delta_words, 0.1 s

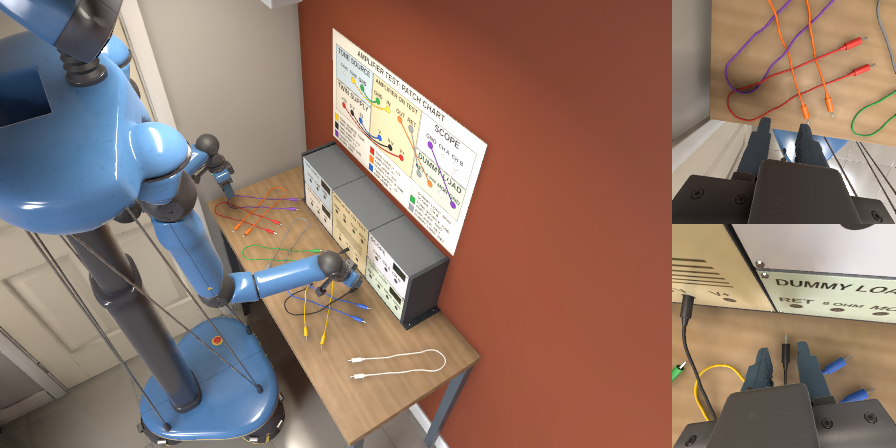R 58 1247 875, 33 87 37, 74 0 -67, 30. L -393 1167 1211, 12 99 7, 51 0 -86, 30. Base. Camera 1318, 0 74 67, 100 0 0

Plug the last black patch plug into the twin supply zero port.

R left 1 down 3 near 1 tipaway 0 L left 1 B500500500
